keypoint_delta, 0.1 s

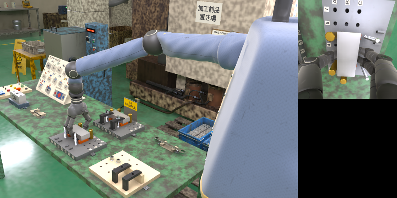R -358 779 1386, 1 100 0, -69 0 -72, 51, tips 0 -37 176, 15 36 178, -15 36 178. Base. Camera 825, 1 38 92, 100 -4 0

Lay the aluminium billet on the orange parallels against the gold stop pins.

R500501502490500489510500510t500528491i500477494m500477494 B500500500
